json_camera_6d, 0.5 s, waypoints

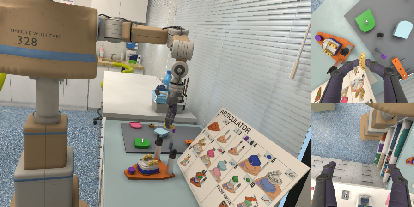R -559 -205 645, -15 94 30, 93 4 36, 126, tips 0 -74 146, 0 74 147. L 59 87 931, -15 94 30, 36 -23 91, 10, tips 0 14 145, 0 -13 146. Base. Camera 509, 15 -94 -30
{"right": {"position": [-0.559, -0.205, 0.645], "rotation": [-0.325, -0.337, 0.884, 0.934, 0.036, 0.357], "gripper": 0.126, "thumb": [0.000, -0.074, 0.146], "index": [0.000, 0.074, 0.147]}, "left": {"position": [0.059, 0.087, 0.931], "rotation": [-0.923, -0.243, 0.300, 0.355, -0.233, 0.905], "gripper": 0.010, "thumb": [0.000, 0.014, 0.145], "index": [0.000, -0.013, 0.146]}, "base": [0.000, 0.000, 0.000]}

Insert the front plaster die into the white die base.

{"right": {"position": [-0.560, -0.205, 0.645], "rotation": [-0.325, -0.339, 0.883, 0.934, 0.035, 0.357], "gripper": 0.126, "thumb": [0.000, -0.074, 0.146], "index": [0.000, 0.074, 0.147]}, "left": {"position": [-0.015, 0.132, 0.828], "rotation": [-0.611, -0.324, 0.722, 0.778, -0.081, 0.623], "gripper": 0.000, "thumb": [0.000, -0.006, 0.135], "index": [0.000, 0.018, 0.128]}, "base": [0.000, 0.000, 0.000]}
